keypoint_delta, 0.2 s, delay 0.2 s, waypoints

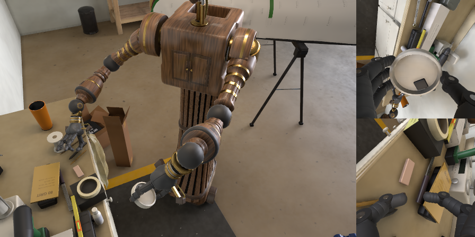R -520 1079 843, 2 62 -79, -25 -76 -60, 24, tips 0 -22 129, 23 103 129, 0 20 131, -23 101 130. L -102 788 442, -60 79 -7, -63 -53 -57, 78, tips 0 49 144, 23 -41 146, 0 -47 146, -23 -42 146. Camera 1165, 0 70 71, 100 -1 0

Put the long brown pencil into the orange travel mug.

R498483494522538565549561552t500500500i500500500m500500500r500502498 L500499501509508506490493489t500449484i500529494m500531495r500530494
